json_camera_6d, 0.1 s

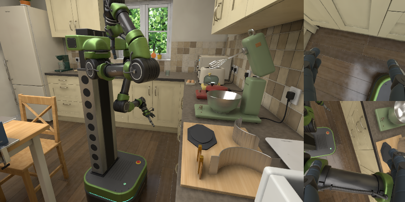R -140 -257 836, 40 79 47, 87 -17 -47, 126, tips 0 -75 146, 12 74 147, -12 74 147. L 15 200 1601, 56 71 44, 0 53 -85, 126, tips 0 75 145, 12 -74 147, -12 -74 147. Base. Camera 1307, 1 -95 -33
{"right": {"position": [-0.140, -0.257, 0.836], "rotation": [0.292, -0.592, 0.752, 0.869, -0.165, -0.467], "gripper": 0.126, "thumb": [0.000, -0.075, 0.146], "index": [0.012, 0.074, 0.147], "middle": [-0.012, 0.074, 0.147]}, "left": {"position": [0.015, 0.200, 1.601], "rotation": [0.831, -0.472, -0.296, -0.004, 0.527, -0.850], "gripper": 0.126, "thumb": [0.000, 0.075, 0.145], "index": [0.012, -0.074, 0.147], "middle": [-0.012, -0.074, 0.147]}, "base": [0.000, 0.000, 0.000]}

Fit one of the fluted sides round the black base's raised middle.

{"right": {"position": [-0.140, -0.254, 0.832], "rotation": [0.291, -0.595, 0.749, 0.869, -0.164, -0.468], "gripper": 0.126, "thumb": [0.000, -0.075, 0.146], "index": [0.012, 0.074, 0.147], "middle": [-0.012, 0.074, 0.147]}, "left": {"position": [0.015, 0.199, 1.598], "rotation": [0.831, -0.471, -0.298, -0.003, 0.530, -0.848], "gripper": 0.126, "thumb": [0.000, 0.075, 0.145], "index": [0.012, -0.074, 0.147], "middle": [-0.012, -0.074, 0.147]}, "base": [0.000, -0.001, 0.000]}
